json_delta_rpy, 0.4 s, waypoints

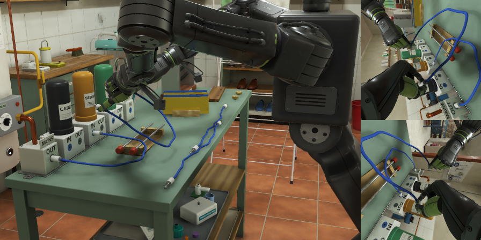R 558 -118 182, 79 -7 -61, 8 100 0, 1, tips 16 37 124, 16 60 126, 7 45 62, -10 44 55, -22 42 51. L 560 79 177, 78 7 -62, -9 100 0, 3, tips 15 -33 124, 16 -57 126, 7 -45 63, -10 -43 56, -22 -42 51. Base. Camera 12 1056 474, 30 -91 -29, -95 -31 -1

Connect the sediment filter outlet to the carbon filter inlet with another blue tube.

{"right": {"position": {"x": 41.8, "y": 2.1, "z": -92.2}, "rotation": {"roll": 1.1, "pitch": 11.1, "yaw": 4.8}, "grip": 0.00, "thumb": {"thumb_x": 1.0, "thumb_y": 16.0, "thumb_z": -6.0}, "index": {"index_x": 2.0, "index_y": -15.0, "index_z": -6.0}, "middle": {"middle_x": -0.1, "middle_y": -0.9, "middle_z": 0.9}, "ring": {"ring_x": -0.1, "ring_y": 0.3, "ring_z": -0.2}, "little": {"little_x": 0.4, "little_y": 0.0, "little_z": 0.0}}, "left": {"position": {"x": 41.4, "y": -0.7, "z": -90.4}, "rotation": {"roll": -1.4, "pitch": 10.6, "yaw": -5.0}, "grip": 0.00, "thumb": {"thumb_x": 3.1, "thumb_y": -20.1, "thumb_z": -7.1}, "index": {"index_x": 4.2, "index_y": 20.6, "index_z": -8.9}, "middle": {"middle_x": 0.0, "middle_y": -0.1, "middle_z": 0.0}, "ring": {"ring_x": -0.1, "ring_y": -0.1, "ring_z": -0.1}, "little": {"little_x": 0.7, "little_y": 0.9, "little_z": -0.1}}, "base": {"forward": 0.0, "left": -0.2, "turn_left": 0.0}}
